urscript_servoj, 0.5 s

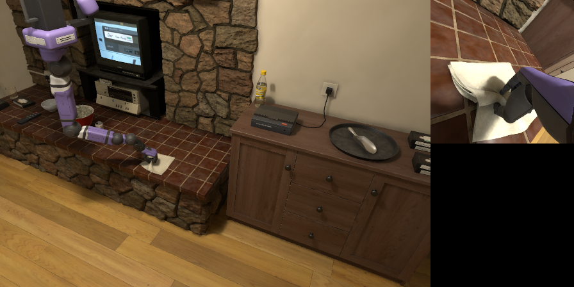R joints 56 -10 89 -9 -43 -3, 262 -299 15, -1 1 -100, 71 -71 -1, 6, tips 15 31 121, 15 69 123, 7 35 84, -8 30 76, -18 31 68. Torso joints 148. Base. Camera -970 -1345 1241, 75 35 -56, 45 -89 3
servoj([0.9768, -0.1740, 1.5570, -0.1585, -0.7541, -0.0470])
rq_move(237)
set_thumb([0.015, 0.031, 0.121])
set_index([0.015, 0.069, 0.123])
set_middle([0.007, 0.035, 0.084])
set_ring([-0.008, 0.030, 0.076])
set_little([-0.018, 0.031, 0.068])
set_torso([0.148])
set_base([0.000, 0.000, 0.0000])

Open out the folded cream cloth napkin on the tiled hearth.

servoj([0.9770, -0.1786, 1.5539, -0.1564, -0.7577, -0.0496])
rq_move(144)
set_thumb([0.015, 0.005, 0.122])
set_index([0.015, 0.090, 0.122])
set_middle([0.007, 0.036, 0.086])
set_ring([-0.008, 0.031, 0.078])
set_little([-0.018, 0.032, 0.070])
